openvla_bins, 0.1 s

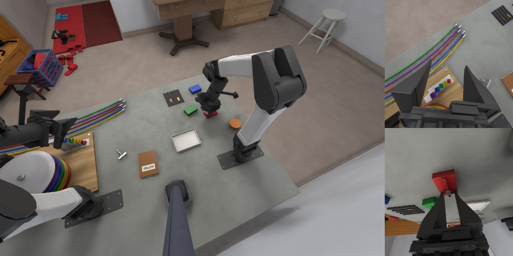R 82 -81 752, -35 62 70, 46 76 -45, 24. L -472 -46 568, 18 -18 97, 93 35 -11, 75. Camera 1430, 0 -52 -86

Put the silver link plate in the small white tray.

128 128 128 128 128 128 73 128 128 128 128 128 128 255
